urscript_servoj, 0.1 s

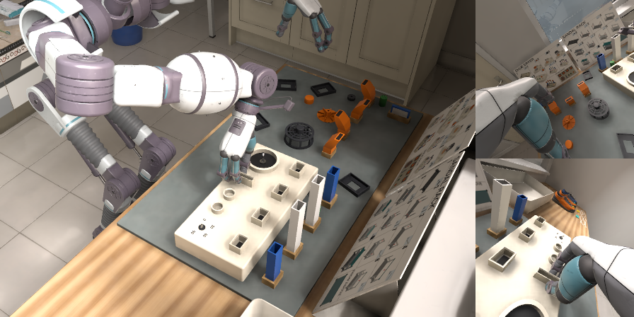R joints 148 33 -117 109 -90 106 -21, 697 -180 96, 1 0 -100, 1 -100 0, 9, tips 27 43 153, 31 72 154, 6 73 154. L joints 118 63 -53 128 73 -98 58, 636 250 275, 0 0 -100, -100 0 0, 119, tips 22 14 152, 30 -130 154, 6 -130 154. Torso joints 293. Base. Camera 1240 -1025 1077, -40 62 -68, 83 55 1
servoj([2.5803, 0.5756, -2.0375, 1.9013, -1.5638, 1.8448, -0.3600]) # right
rq_move(235) # right
set_thumb([0.027, 0.043, 0.153]) # right
set_index([0.031, 0.072, 0.154]) # right
set_middle([0.006, 0.073, 0.154]) # right
servoj([2.0600, 1.0997, -0.9284, 2.2404, 1.2688, -1.7116, 1.0096]) # left
rq_move(0) # left
set_thumb([0.022, 0.014, 0.152]) # left
set_index([0.030, -0.130, 0.154]) # left
set_middle([0.006, -0.130, 0.154]) # left
set_torso([0.293])
set_base([0.000, 0.000, 0.0000])

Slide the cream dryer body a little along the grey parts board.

servoj([2.5814, 0.5785, -2.0366, 1.9117, -1.5546, 1.8483, -0.3535]) # right
rq_move(255) # right
set_thumb([0.024, 0.065, 0.144]) # right
set_index([0.030, 0.057, 0.149]) # right
set_middle([0.006, 0.065, 0.151]) # right
servoj([2.0612, 1.1014, -0.9268, 2.2435, 1.2706, -1.7125, 1.0110]) # left
set_base([0.000, 0.000, -0.0001])
